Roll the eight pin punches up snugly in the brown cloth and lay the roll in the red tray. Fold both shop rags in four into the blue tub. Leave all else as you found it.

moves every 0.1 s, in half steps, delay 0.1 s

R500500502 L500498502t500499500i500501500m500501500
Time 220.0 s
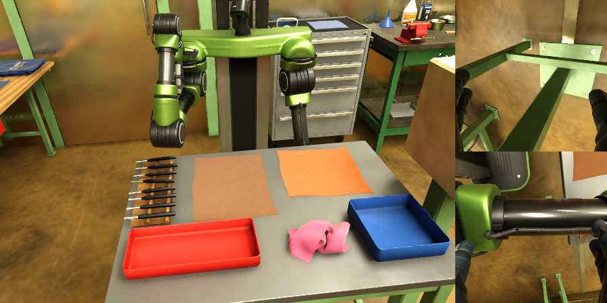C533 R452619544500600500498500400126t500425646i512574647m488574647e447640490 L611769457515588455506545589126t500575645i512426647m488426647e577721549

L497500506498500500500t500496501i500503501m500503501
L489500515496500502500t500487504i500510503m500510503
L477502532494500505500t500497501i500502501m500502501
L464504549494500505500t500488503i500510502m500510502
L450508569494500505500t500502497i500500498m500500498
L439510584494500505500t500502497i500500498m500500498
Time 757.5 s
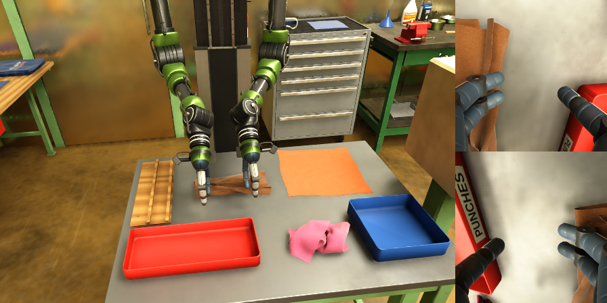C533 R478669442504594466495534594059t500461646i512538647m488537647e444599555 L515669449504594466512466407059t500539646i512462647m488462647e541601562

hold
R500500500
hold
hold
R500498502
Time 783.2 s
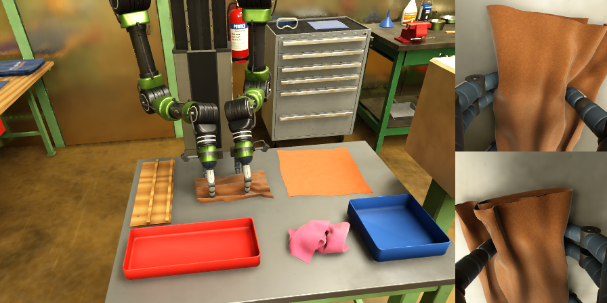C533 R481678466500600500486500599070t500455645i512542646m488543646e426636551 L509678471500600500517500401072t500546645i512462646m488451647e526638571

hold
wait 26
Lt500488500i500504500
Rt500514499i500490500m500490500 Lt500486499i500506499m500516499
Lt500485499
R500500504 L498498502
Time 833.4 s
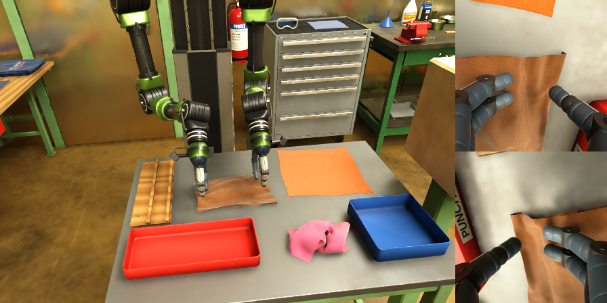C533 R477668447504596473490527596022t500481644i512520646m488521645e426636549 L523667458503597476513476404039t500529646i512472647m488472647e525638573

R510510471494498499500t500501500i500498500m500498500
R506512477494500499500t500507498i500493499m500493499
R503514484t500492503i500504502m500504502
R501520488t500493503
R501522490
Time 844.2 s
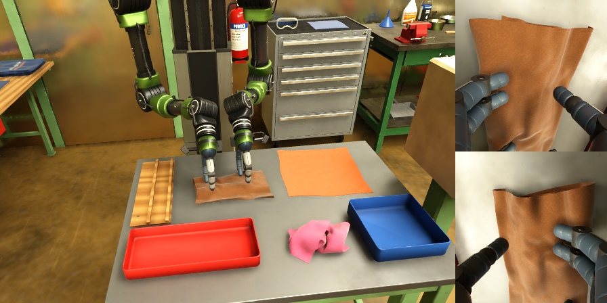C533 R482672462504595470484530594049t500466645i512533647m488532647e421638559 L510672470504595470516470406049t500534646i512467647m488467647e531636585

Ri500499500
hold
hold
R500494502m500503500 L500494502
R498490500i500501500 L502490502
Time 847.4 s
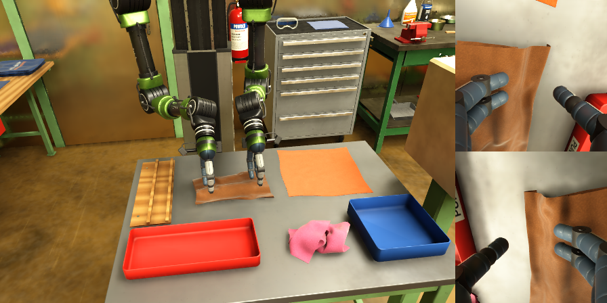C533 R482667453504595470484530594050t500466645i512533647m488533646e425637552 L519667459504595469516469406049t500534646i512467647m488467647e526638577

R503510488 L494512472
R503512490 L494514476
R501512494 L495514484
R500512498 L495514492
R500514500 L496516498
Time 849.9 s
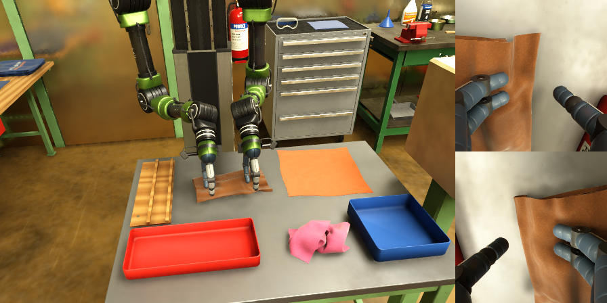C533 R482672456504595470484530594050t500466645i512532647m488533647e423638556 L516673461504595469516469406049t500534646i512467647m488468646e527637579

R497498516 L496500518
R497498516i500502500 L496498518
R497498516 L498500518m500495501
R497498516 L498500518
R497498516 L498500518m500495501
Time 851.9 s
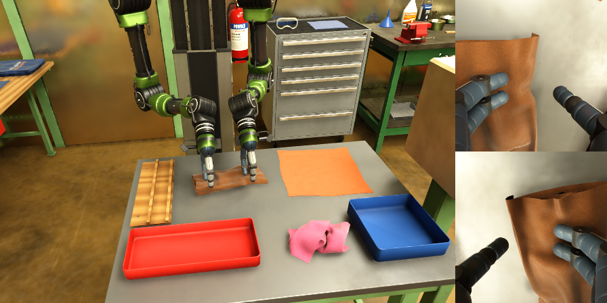C533 R481672465504595470484530594050t500466645i512533646m488532646e419638562 L514672471504595469516469406050t500534646i512467647m488467647e531635588

Rm500503501 L500500502
hold
hold
Rm500503501
hold
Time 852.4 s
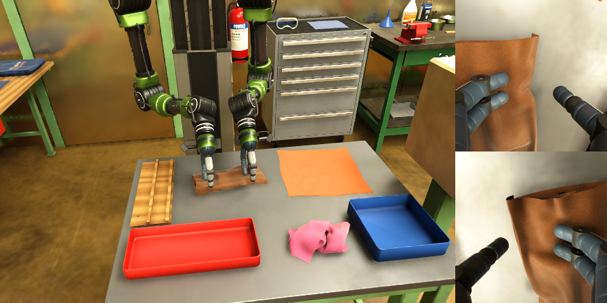C533 R481672465504595470484530594050t500466645i512533646m488533646e419638562 L514672471504595469516469406050t500534646i512467647m488467647e531635588

Rm500504501
hold
hold
R498500502498500500500
hold
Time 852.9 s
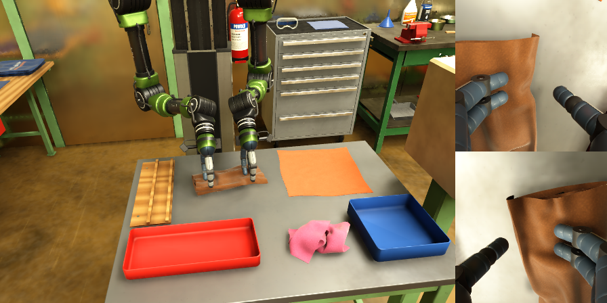C533 R481672465504595470484530594050t500466645i512533646m488533646e419638562 L514672472504595469516469406050t500534646i512467647m488467647e531635588

hold
Lm500497501
hold
Rm500503501
hold
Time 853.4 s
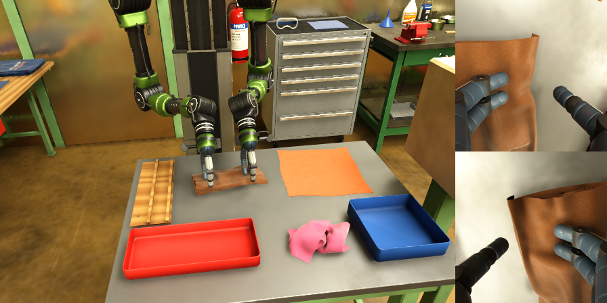C533 R481672466504595470484531594050t500466645i512533646m488533647e418638562 L514672472504595469516469406050t500534646i512467647m488467647e531635588

hold
R500502500
hold
hold
hold
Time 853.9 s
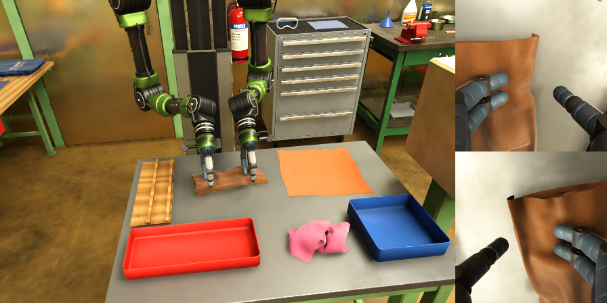C533 R481672465504595470484531594050t500466645i512533646m488533647e418638562 L514672472504595469516469406050t500534646i512467647m488467647e531635588

hold
Lm500498500
hold
hold
hold
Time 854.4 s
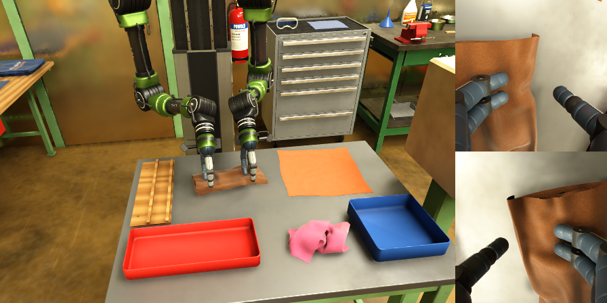C533 R481672465504595470484531594050t500466645i512533646m488533647e418638562 L514672472504595469516469406050t500534646i512467647m488467647e531635588

hold
hold
hold
hold
hold
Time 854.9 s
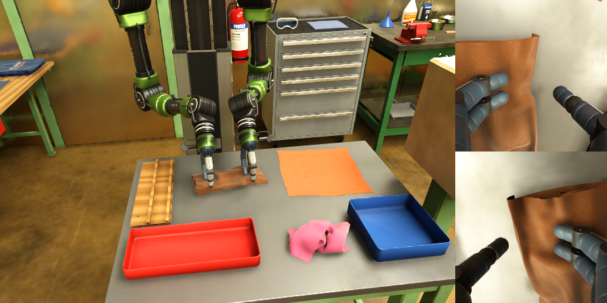C533 R481672465504595470484531594050t500466645i512533646m488533647e418638562 L514672472504595469516469406050t500534646i512467647m488467647e531635588

hold
hold
hold
Rm500503500
hold
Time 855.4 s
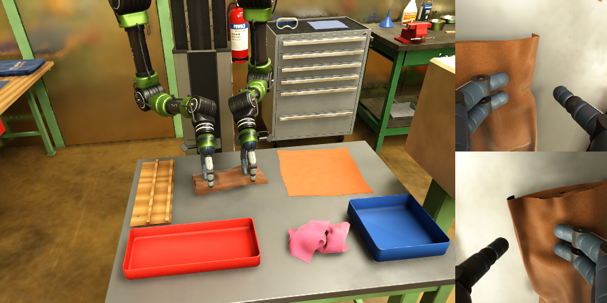C533 R481672465504595470484531594050t500466645i512533646m488533647e418638562 L514672472504595469516469406050t500534646i512467647m488467647e531635588

hold
hold
hold
Rm500502501
hold
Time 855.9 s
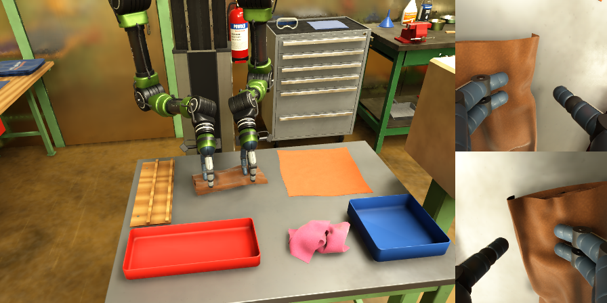C533 R481672465504595470484531594050t500466645i512533646m488533646e418638562 L514672472504595469516469406050t500534646i512467647m488467647e531635588

hold
hold
hold
hold
hold
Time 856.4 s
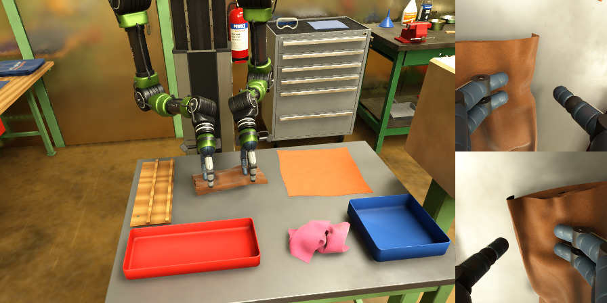C533 R481672465504595470484531594050t500466645i512533646m488533647e418638562 L514672472504595469516469406050t500534646i512467647m488467647e531635588

Rm500503501
hold
hold
Lm500498501
hold
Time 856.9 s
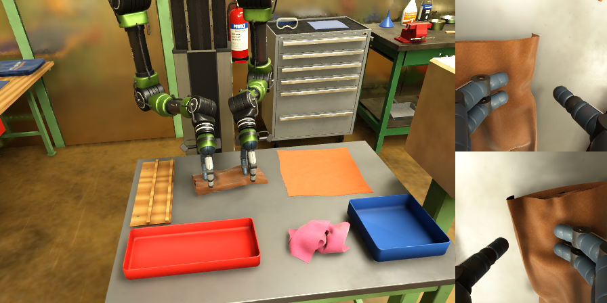C533 R481672465504595470484531594050t500466645i512533646m488533647e418638562 L514672472504595469516469406050t500534646i512467647m488467647e531635588

hold
hold
hold
hold
hold
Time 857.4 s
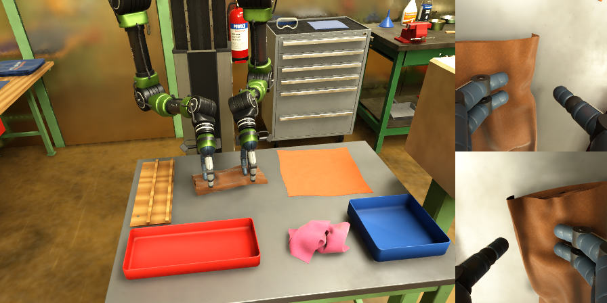C533 R481672465504595470484531594050t500466645i512533646m488533647e418638562 L514672472504595469516469406050t500534646i512467647m488467647e531635588

Lm500497500
hold
Rm500504501
hold
hold
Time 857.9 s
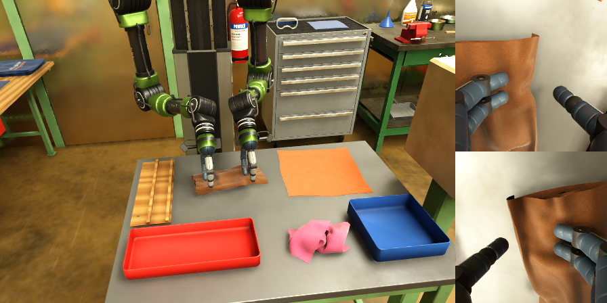C533 R481672465504595470484531594050t500466645i512533646m488533647e418638562 L514672472504595469516469406050t500534646i512467647m488467647e531635588

hold
hold
hold
hold
hold
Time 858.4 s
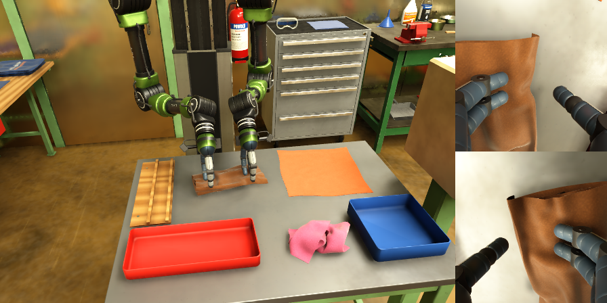C533 R481672465504595470484531594050t500466645i512533646m488533647e418638562 L514672472504595469516469406050t500534646i512467647m488467647e531635588

R498498500m500504500 L500496500
R498492500 L502492498
R498484498m500503500 L504484496m500498500
R498478496 L505478494
R496476496m500498500 L506476495m500501500
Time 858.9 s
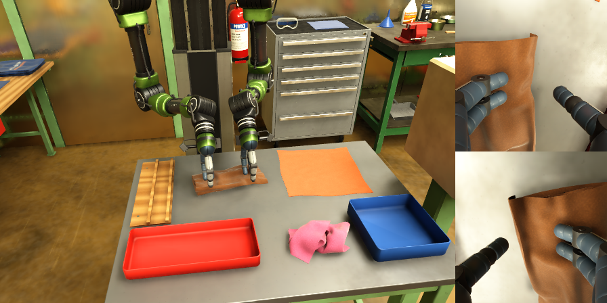C533 R481671465504595470484531594052t500466645i512533646m488536647e419638562 L515671471504595469516469406051t500534646i512467647m488465647e530635588

R494478497 L508478497m500502500
R488482499504500500500m500497500 L512482501504498502500
R484486501510500501500 L517486507510498501500
R474490502514500501500m500499500 L523490514514498503500
R466494503516500503500 L528492520514498503500
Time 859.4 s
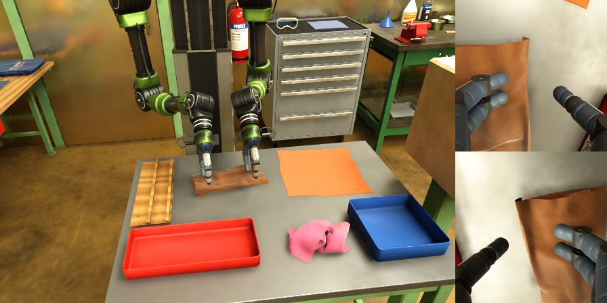C533 R479667464504596471484529594050t500466645i512533646m488533647e419638561 L517667470504596471517471406050t500534646i512467647m488466647e529636586

R460494503516500503500 L530494523514498503500
R460494505514500503500 L530494525516496503500
R464494505514500503500 L526496524516496503500
R472496502514500501500 L520496518516496503500
L513498511
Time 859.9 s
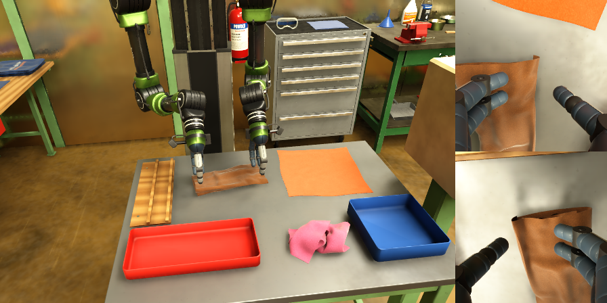C533 R472666465502598481484519597050t500466645i512533646m488533647e419638560 L523667475502598481519481404050t500534646i512467647m488467647e527636586

R492498501506500501500 L506498505
R496500502
hold
hold
hold
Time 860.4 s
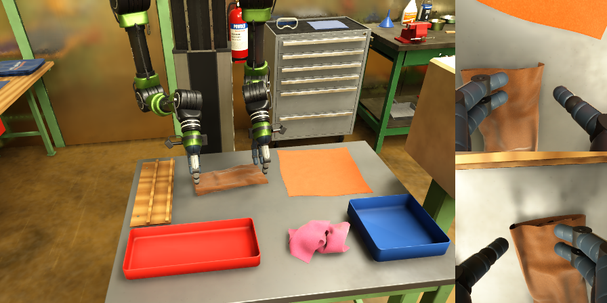C533 R470666465502599486484514598050t500466645i512533646m488533647e420638558 L524666476501599486520486403050t500534646i512467647m488467647e526636584

R504500498496498498500 L496500496496500498500t500499500i500501500m500501500
R509500493490498499500t500505499i500497499m500496499 L493500493490500499500
R519502484486498499500t500503500i500497500m500497500 L486502483486500497500t500494499i500505499m500505499
R526502476484498499500t500508499i500494500m500494499 L484504477484498497500t500497500i500504500m500504500
R531504469484498497500t500501500i500498500m500498500 L479506470484498497500t500492498i500506499m500506499
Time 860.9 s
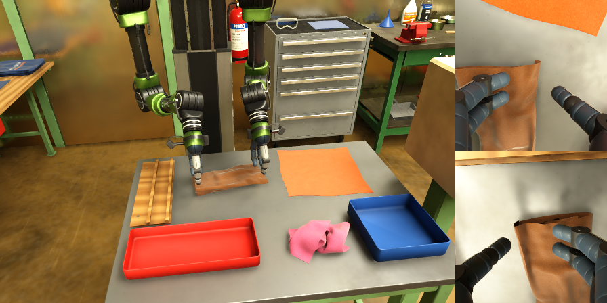C533 R472666463502598481483519597044t500469645i512531646m488531646e420638559 L523667474502598481520481404044t500530645i512469647m488469646e526636585

R535504467484496497500t500505499i500496499m500495499 L477506466484498499500t500499500i500502500m500502500
R532506471484496497500t500511497i500492498m500491498 L479508468484498499500
R528506475484496499500t500502500i500499500m500499500 L480508474484498499500
R519510484t500495501i500502501m500503501 L484512483
R511514489t500493502 L487516489
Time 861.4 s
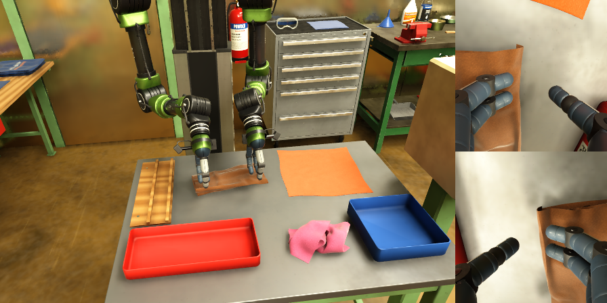C533 R478668457503596471481529594031t500477644i512525645m488524645e422638557 L519668468504596471521471407039t500528645i512472647m488472646e528636584

R507520493i500502501 L491522491
R505526494 L493526491
R504526496 L495526492
R502524498 L496524496
R500520500 L496518498
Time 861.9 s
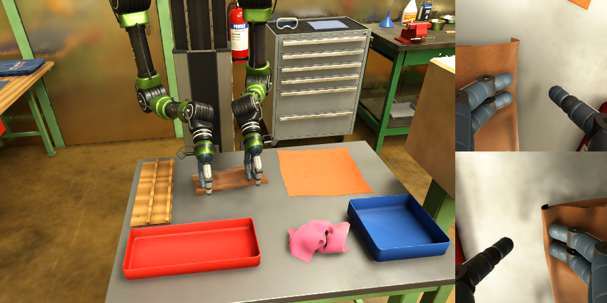C533 R480672455503595470480530593039t500471645i512528647m488528646e422638556 L518673465504595470521469407039t500529645i512472647m488472646e528637583

R500516500 L498514500
R500516500m500503501
R500516500i500505502m500505502 L500508498
R498514500i500506502m500506502
R498514498i500508502m500508502 L500504496
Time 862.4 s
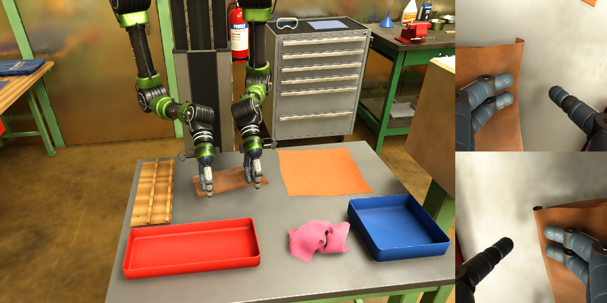C533 R480673454504595469480531593034t500471645i512523645m488523645e423637555 L517675465504595470521469407039t500529645i512472647m488473646e528637583

R500514496i500509503m500510503 L501502494m500498501
R499514494i500510503m500511503 L501502492
R499514492i500512503m500512503 L503500490m500498501
R499516490i500512503m500512503 L503500488
R499516490i500513503m500512503 L503500486
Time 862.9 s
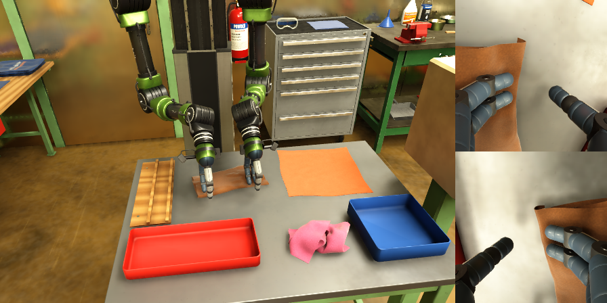C533 R481673453504595470480531593036t500471645i512524646m488524646e423637554 L518676464504595470521470407039t500529645i512472646m488472647e528637581

R499516488m500512502 L505500484m500499500
R501510486i500509501m500510501 L504500482
R501502486i500504500m500506501 L504500482
R503504486i500501500m500502501 L504500480
R501504486i500499499m500499500 L504500480
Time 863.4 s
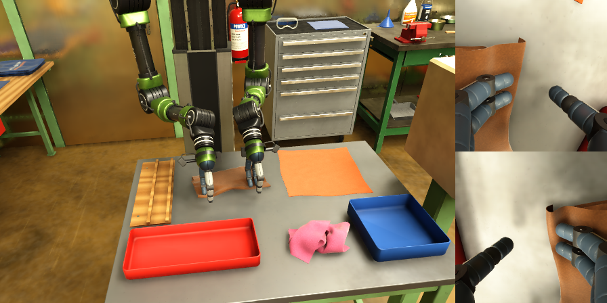C533 R481675450504595470481530593047t500471645i512536648m488535648e425637552 L519676460504595470522470407040t500529645i512472646m488471647e527638578

R501506486i500497499m500498500 L504500478i500499500
R501504486i500496500m500497500 L504500480
R501504486i500495500m500497500 L504500480
R503502486i500495499m500497500 L504500482m500501500
R503502486i500496499m500497500 L504500482
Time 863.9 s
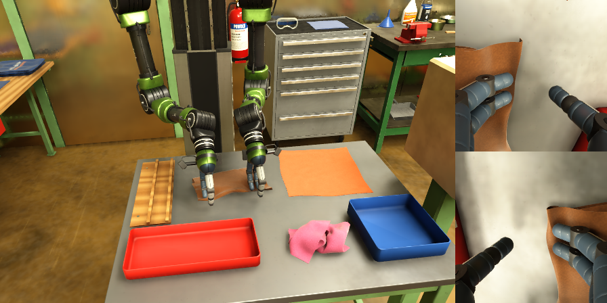C533 R482675447504595470480530593042t500471645i512531647m488531647e426636550 L520676456504595470522470407040t500529645i512472646m488471647e526638574

R503500486m500498500 L502500482
R501500486m500498500 L503500484
R501500486 L503500486
R501500488 L503500488i500500501
R501500490m500499499 L501500490m500501500
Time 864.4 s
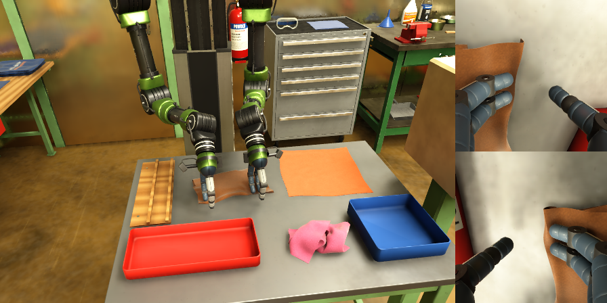C533 R482675444504595470480530593040t500471645i512528646m488528647e427636548 L520676452504595470521470407040t500529645i512472646m488471647e525638571

R501500492 L501500494
L500500496
hold
L500500500i500499500
hold
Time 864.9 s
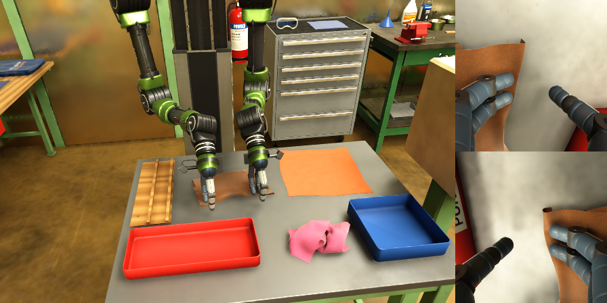C533 R482676442504595470480530593039t500471645i512528646m488527646e428635547 L521676451504595470521470407039t500529645i512473647m488472647e525638569

hold
R500492502 L500494502
R498486504 L500486504i500499500
R499474506 L499476508
R497468510 L499468512
R497466512 L499466514
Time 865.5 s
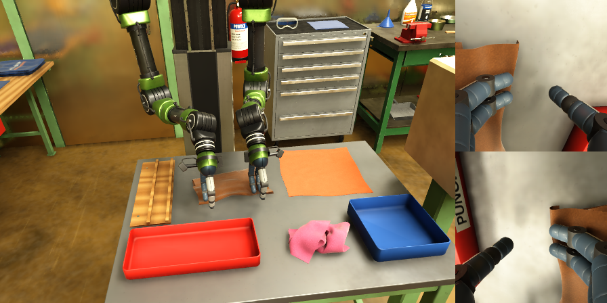C533 R482673443504595470481530593039t500471645i512528646m488527646e428635547 L521674451504595470522470407040t500529645i512472647m488472647e525638570

R495470514t500495500i500504500m500505500 L497468516t500505500i500496500m500496500
R494476521504500500500 L498476524504500500500
R492484529508498501500i500504500 L495484533508500501500m500496500
R490488541512498501500t500494500i500506500m500506500 L494488547512498501500t500505500i500495500m500494500
R488492551514498503500t500496500i500504500 L491492559514498503500i500496500m500496500
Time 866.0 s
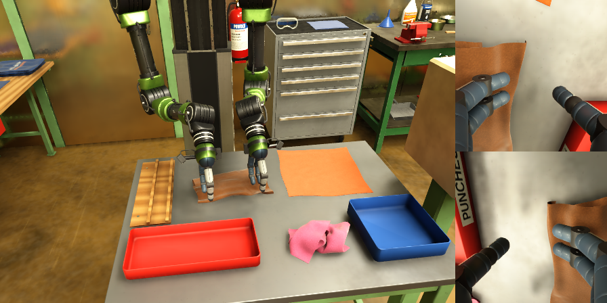C533 R481668446504596472480528594048t500467645i512532646m488532646e427636548 L520669455504596472522472407048t500533645i512468647m488468647e525638571

R487494559516498503500t500492500i500508500m500508500 L490492569516498503500t500507500i500493500m500493500
R486494565516498503500t500496500i500504500m500504500 L489494575516498503500t500504500i500496500m500496500
R486496565516498503500t500491500i500509500m500509500 L488494573516498503500t500508500i500492500m500492500
R487496559514498503500t500496500i500504500m500504500 L490494567514498503500t500503500i500496500m500496500
R490498549514496503500t500491500i500510500m500510500 L491496555514498503500t500508500i500491500m500491500
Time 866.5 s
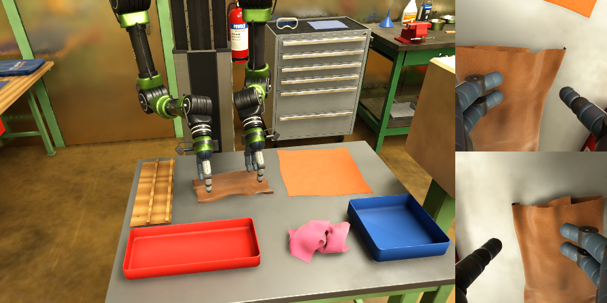C533 R479667458502598482478518596068t500457645i512542647m488542646e425637552 L518668469502598482523482405066t500542645i512459647m488460647e527638578

R493496535514496503500t500493500 L494498541514498503500
R496498520 L496498524512498501500
R497498510
Lt500501500
R498498504502500500500
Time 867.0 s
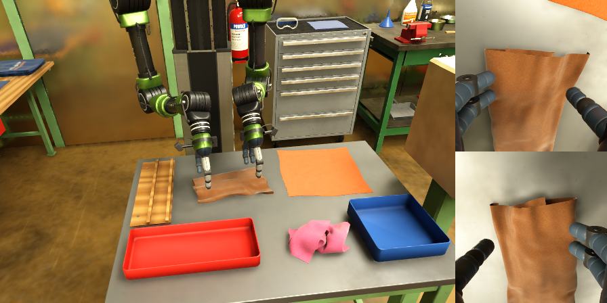C533 R478667464501599489476511597083t500449645i512550647m488550646e424637554 L517667475501599489525489404079t500548645i512452647m488452647e527637580

hold
hold
hold
R502502502502500500500t500497500i500503500m500503500 L496502502502498500500t500502500i500498500m500498500
R504506504504498500500t500496500i500504500m500504500 L494504505504498502500t500504500i500496500m500496500
R511510507506498501500t500495500i500505500m500505500 L489510507506498501500
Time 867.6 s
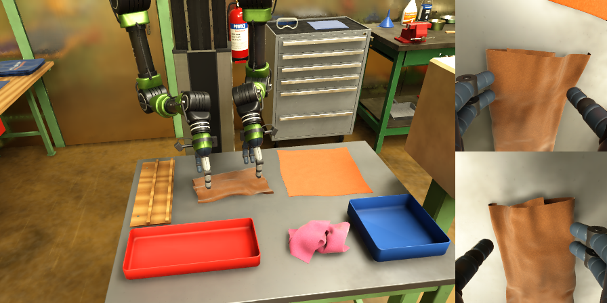C533 R478667464501600490476510597086t500448645i512551647m488551646e424637554 L517667476501600490525490404081t500550645i512451647m488451647e527637580

R513512511508498501500 L485514509508498501500t500504500i500496500m500496500
R515516513508498501500t500495500i500505500m500505500 L483518510t500503500
R515520515508496501500 L483518510508500499500t500504500i500496500m500496500
R513522513508496501500t500495500i500505500m500505500 L485520509508500501500
R511522511 L487520507508498501500
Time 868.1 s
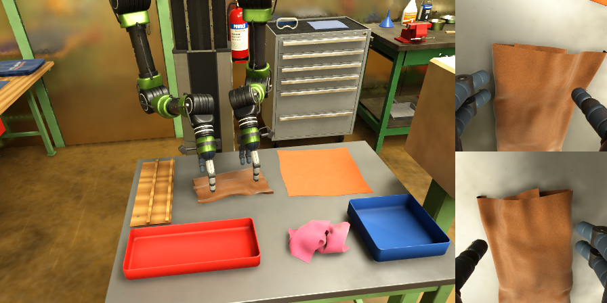C533 R481670466500600496474504597099t500441645i512558647m488558646e425637552 L515671477501600495526495404092t500555645i512446647m488446647e528637579

R506522505506498499500 L490522505
R502522504 L494522505
R500522502 L498522502
R498522502 L498524504
R498518502500500500500 L500520502
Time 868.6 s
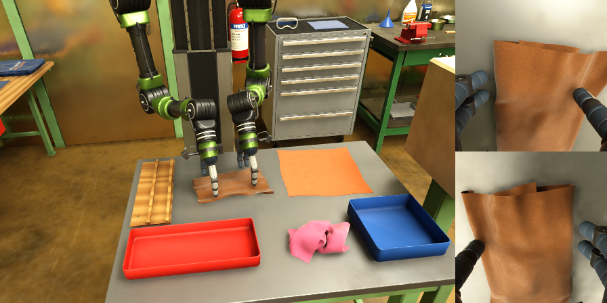C533 R482675467500600499473501596104t500438645i512560647m488560646e425637552 L513675478500600498527498404094t500556645i512445647m488445647e528638578

R498516502t500501500m500499500 L500516502502500500500
Rt500505501i500497501m500496501 Lt500496500i500502500m500502500
R500504500502500500500t500503500i500497500m500497500 L500504500t500498500
R500500498t500503500i500498500 L498500500502500502500t500497500
R502498496502500502500t500505500i500495500m500495500 L500498498t500493500i500505500m500505500
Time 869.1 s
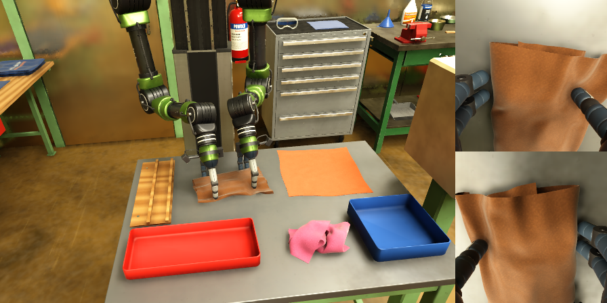C533 R482678467500600500473500596099t500442646i512558647m488557647e425637552 L513678478500600499527499404091t500554645i512446647m488446647e528638578

R502498496502500502500t500510501i500493501m500492501 L500498498502500502500t500491500i500507500m500507500
R502496496502500502500i500493501m500492501 L500498496502500500500
R502498496504500500500t500508500i500493500m500491500 L502498496504500500500t500504500i500499500m500499500
R501498494t500506499i500494499m500492500 L502496496t500505500i500499500m500499500
R501498492504500500500t500506499i500495499m500492500 L502496496t500505500
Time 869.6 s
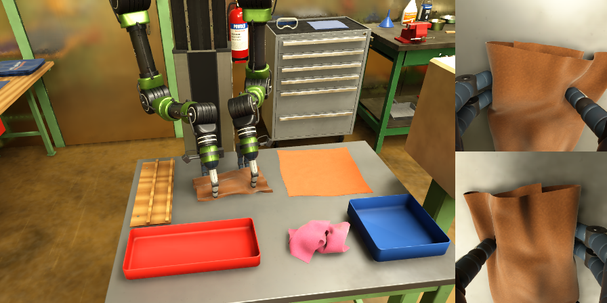C533 R482677466500600501473498596080t500452646i512549647m488551647e426636550 L513678477500600501527501404081t500549646i512450647m488451647e527638576

R501498492i500496500m500493500 L500496496502500502500t500499500
R501498494502500502500t500501500i500499500m500496500 L500498496t500495500i500503500m500503500
R501498494502500502500t500496500i500502500m500498500 L500498496504500502500t500491500i500506500m500505500
R502496496t500494500i500503500m500501500 L502498498t500490500i500508500m500507500
R502498496504502502500t500496500i500501500m500498500 L502498498t500490500i500509500m500507500
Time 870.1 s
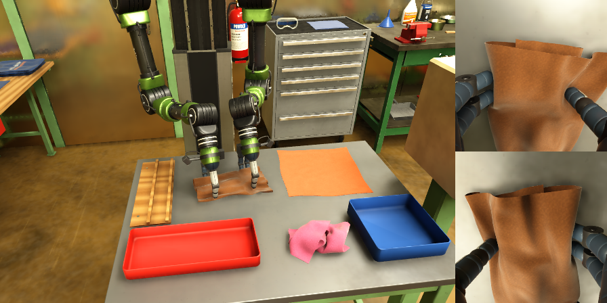C533 R482677464499600504473496596076t500454646i512546647m488549647e428636548 L514677476499600503527504404075t500545646i512452647m488454647e527638574

R502498498t500499500 L500498498502500500500i500508500m500506500
R502498498t500501500m500499500 Lm500505500
Rt500505500i500497500m500496500 L500498500502500500500
Rt500509500i500494500m500493500 Lt500497500m500501500
R500500500500500500500t500510500i500493500m500491501 Lt500498500
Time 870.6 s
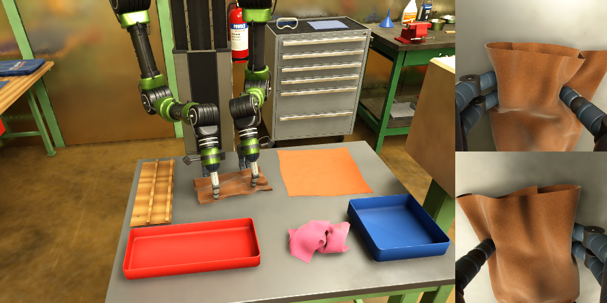C533 R483677464498600505474494596079t500452645i512546647m488551646e429635546 L514677475499600505527505404065t500540646i512456647m488460647e526638573

Rm500491500 Li500505500
R498500502 Lt500498500i500504500
Rt500504500i500496500m500493500
Rt500503500i500497500m500494500 Lm500500499
Rt500502500i500498500m500495500
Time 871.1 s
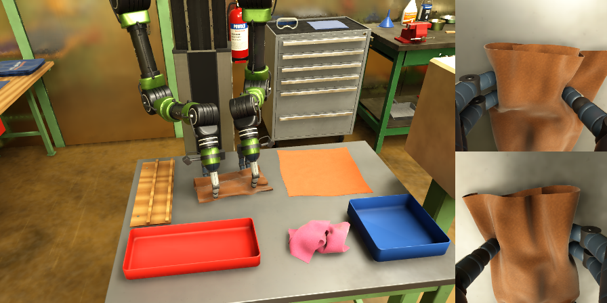C533 R483677464498600506474494596072t500457646i512543647m488548646e429635546 L514677475499600505527505404068t500543646i512455647m488460647e526638572

Rt500501500
Ri500499500m500496500
Rt500501500 Lm500500501
hold
hold
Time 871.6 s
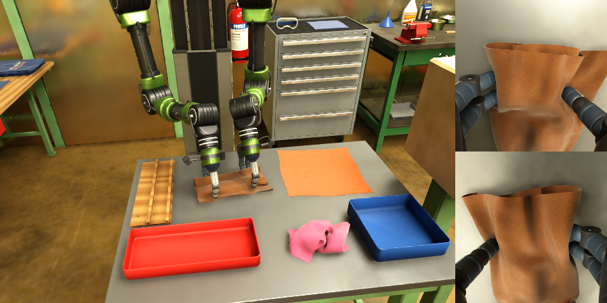C533 R483677464498600506474494596073t500456646i512543647m488548646e429635546 L514677475499600505527505404069t500543646i512455647m488459647e526638572

Rt500501500
hold
hold
hold
Rm500497500
hold
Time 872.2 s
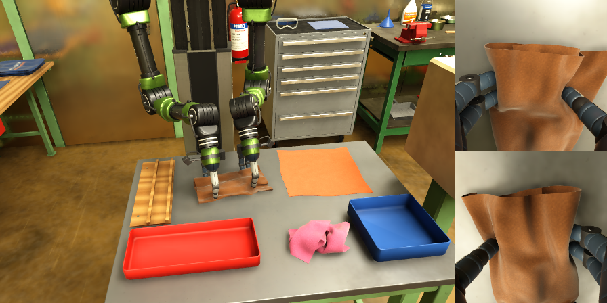C533 R483677464498600506474494596073t500455646i512543647m488548646e429635546 L514677475499600505527505404068t500543646i512455647m488459647e526638572

hold
hold
hold
hold
hold
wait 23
